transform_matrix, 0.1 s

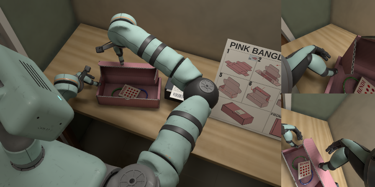R 527 37 973, -12 -10 -99, 78 60 -16, 42, tips 13 12 105, 17 66 106, 3 67 105. L 476 138 841, 49 -48 -72, -42 -86 29, 40, tips 15 -13 105, 18 -66 105, 4 -66 105. Base. Camera -44 -327 1743, 49 26 -83, 40 -92 -5
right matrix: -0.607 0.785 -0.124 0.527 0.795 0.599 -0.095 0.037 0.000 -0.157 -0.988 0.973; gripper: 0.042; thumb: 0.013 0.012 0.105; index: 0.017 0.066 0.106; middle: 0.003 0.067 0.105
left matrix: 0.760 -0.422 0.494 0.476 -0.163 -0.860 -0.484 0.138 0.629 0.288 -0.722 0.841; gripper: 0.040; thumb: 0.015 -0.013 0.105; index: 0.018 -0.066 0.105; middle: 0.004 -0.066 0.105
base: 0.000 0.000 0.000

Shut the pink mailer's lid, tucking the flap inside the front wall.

right matrix: -0.607 0.782 -0.137 0.517 0.794 0.598 -0.107 0.034 -0.002 -0.174 -0.985 0.962; gripper: 0.045; thumb: 0.013 0.011 0.105; index: 0.017 0.068 0.105; middle: 0.003 0.067 0.106
left matrix: 0.762 -0.423 0.491 0.477 -0.177 -0.865 -0.470 0.138 0.623 0.271 -0.734 0.834; gripper: 0.026; thumb: 0.000 -0.020 0.102; index: 0.018 -0.065 0.105
